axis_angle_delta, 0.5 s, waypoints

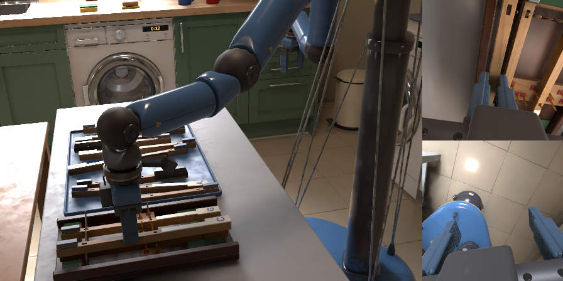R 221 -519 55, 0 0 -100, -48 -88 0, 94. L 339 757 89, 0 0 -100, 51 -86 0, 12. Base. Camera -57 1472 658, 27 -86 -42, -96 -29 -2

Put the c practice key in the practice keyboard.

right position: 0.0 0.0 0.0
left position: 0.0 0.1 -0.8; rotation: 0.71 0.66 0.25 0.1; gripper: 0.0
base: 0.0 0.0 0.0
